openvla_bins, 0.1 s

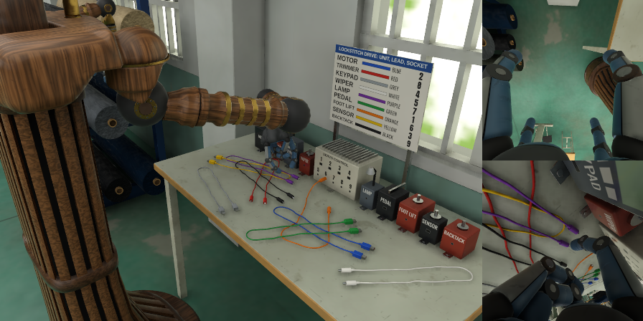R 178 25 1655, 27 96 11, 55 -5 -83, 0, tips 0 32 124, 35 0 179, 0 -30 67, -35 0 179. L -573 -405 1880, 2 89 45, 99 4 -13, 195, tips 0 110 179, 110 0 179, 0 -110 179, -110 0 179. Base. Camera 1640, -2 -89 -45

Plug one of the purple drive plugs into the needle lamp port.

128 130 129 128 126 126 0 128 128 128 128 128 128 128 128 128 128 128 128 128 128 128 128 128 128 255 128 128 128 128 128 128 128 128 128 128 128 128 128 128 128
